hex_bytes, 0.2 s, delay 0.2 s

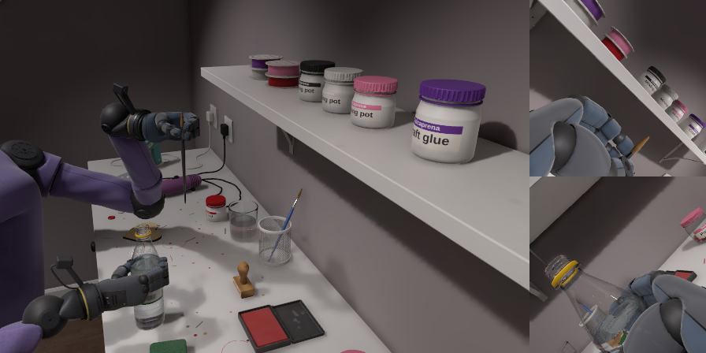R -223 499 759, 27 4 96, 96 -1 -27, 37, tips 17 15 105, 26 68 106, 7 68 106. L -154 244 817, 39 3 -92, -92 0 -39, 2, tips 17 -31 106, 26 -48 106, 7 -48 106. Camera 622, 0 38 93, 100 -1 0

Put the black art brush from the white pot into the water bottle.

800800800800800800BA880080080080080080080080080080492B8BF5FA80B7F8FEE800800800800800800800800800
